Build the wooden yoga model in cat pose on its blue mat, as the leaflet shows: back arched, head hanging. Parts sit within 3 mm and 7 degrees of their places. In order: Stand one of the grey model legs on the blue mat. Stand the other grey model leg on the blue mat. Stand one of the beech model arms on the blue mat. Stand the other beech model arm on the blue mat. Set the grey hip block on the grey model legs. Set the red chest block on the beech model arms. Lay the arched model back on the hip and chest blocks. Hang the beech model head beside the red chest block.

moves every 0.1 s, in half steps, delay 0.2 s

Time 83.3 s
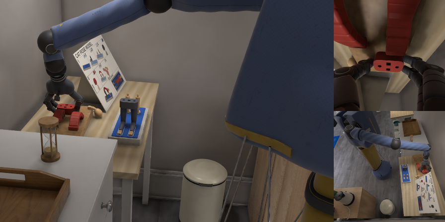C524 R405685652502590544400501502072t500450677i515544678m485544678e500556624

Rt500521496i500485497m500485497
Rt500521496i500482497m500483497
R504496498t500521496i500481497m500481497
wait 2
R504478498
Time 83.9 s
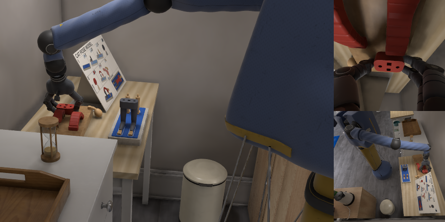C524 R405685652502590544400501502068t500453676i515544678m485543678e500556624

R509458500e504476507
R539444504500500500500e519450544
R571446509
R593450516498502501500
R602452520
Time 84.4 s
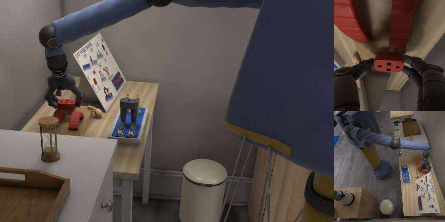C524 R410677653502590544400501502068t500453676i515543678m485543678e505546635

R604454521
R603456518498502496500e565454574
R603456515498504496500e563458566
R604454517e565456563
